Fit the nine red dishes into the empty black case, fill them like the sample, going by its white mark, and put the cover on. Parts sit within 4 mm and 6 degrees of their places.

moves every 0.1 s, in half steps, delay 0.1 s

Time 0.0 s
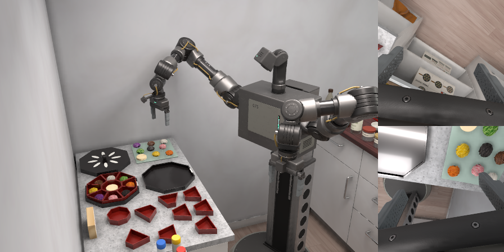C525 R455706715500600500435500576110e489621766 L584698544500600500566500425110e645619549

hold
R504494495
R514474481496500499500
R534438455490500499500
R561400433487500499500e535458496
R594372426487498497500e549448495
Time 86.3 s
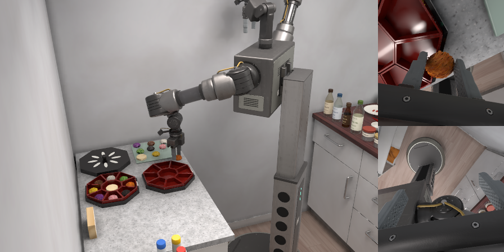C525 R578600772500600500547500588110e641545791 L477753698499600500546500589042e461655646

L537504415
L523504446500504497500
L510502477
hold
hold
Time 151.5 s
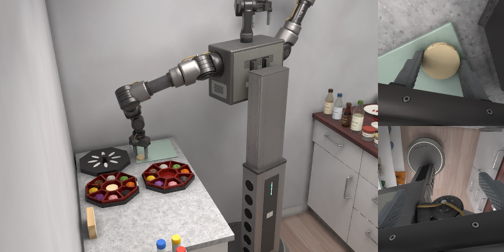C525 R597600801500600500581500559110e662545790 L424763722500600501407500536055e423654674

L504450495
L523446470500502500500
L547458443
L561476421500504500500
L569494412500504500500
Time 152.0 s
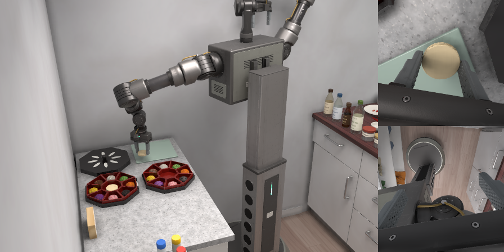C525 R597600801500600500581500559110e662545790 L429753716500600500407500537055e423648666

L572504409498504499500
L572504411498506499500
L572504411
L573502410500504500500
L573502410501504498500
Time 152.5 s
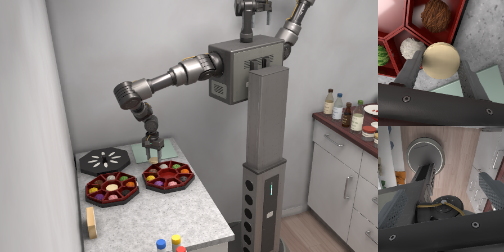C525 R597600801500600500581500559110e662545790 L448753692500600500409500541055e428642649

L571502413501504498500
L556502430500504500500
L540502448
L521502473
L507500492
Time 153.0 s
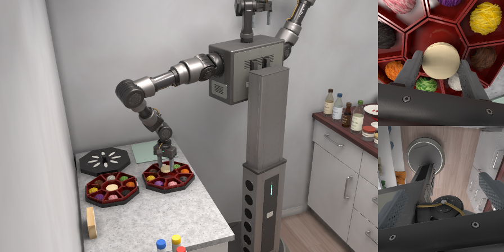C525 R597600800500600500581500559110e662545790 L464754672500600500410500544055e433637638

hold
hold
L502512501
L502524501
L503530500
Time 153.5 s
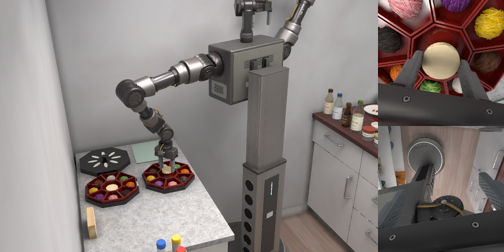C525 R597600801500600500581500559110e662545790 L465755671500600500410500544055e433637638

L500530500
L500528500e493520518
L500522500e493516518
L499512502e498508506
hold
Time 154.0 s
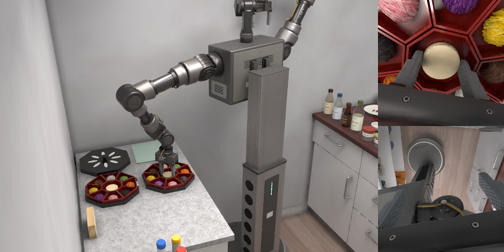C525 R597600800500600500581500559110e662545789 L465762671500600500410500544055e432643642

hold
hold
hold
hold
L500500500500500500507
hold
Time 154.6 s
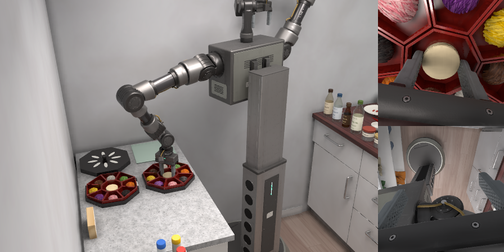C525 R597600801500600500581500559110e662545790 L465763671500600500410500544055e432644642

hold
hold
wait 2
L500488500
L500474500
L500462500
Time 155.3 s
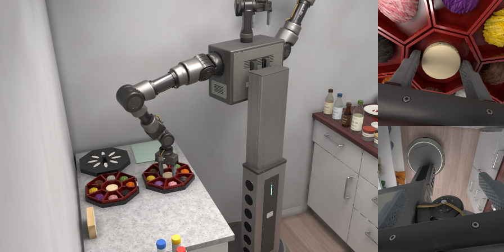C525 R597600801500600500581500559110e662545790 L465762671500600500410500544062e432643642

L497456503
L473462513
L446474525
L419486538
L401496546
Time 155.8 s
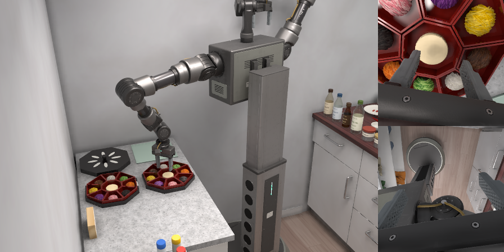C525 R597600800500600500581500559110e662545790 L460752673500600500410500544062e433635638

L396498550498502499500
L396496550
L394496548
L396498550
L397496548
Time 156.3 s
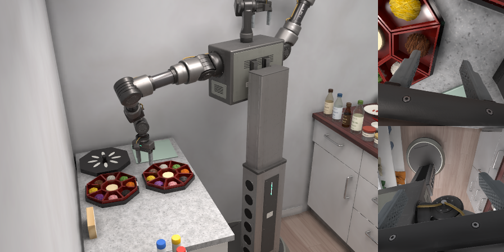C525 R597600800500600500581500559110e662545790 L432751686501600500411501545062e430636644

L397496548
L396496550500502503500e478518555
L396498550
L393496550
L396496550
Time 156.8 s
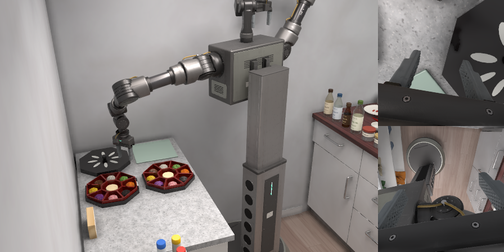C525 R597600800500600500581500559110e663545790 L404750699500600500411500546062e425641657

L396496550
L398498547500502500500
L415498540
L438500528
L467500514
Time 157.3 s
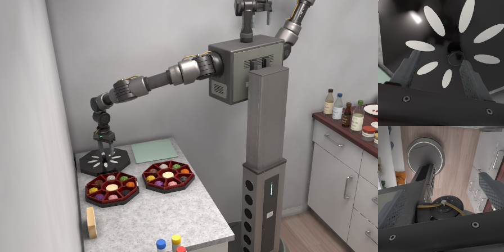C525 R597600800500600500581500559110e663545790 L378749712501600501412501547062e421648682

hold
hold
hold
hold
hold
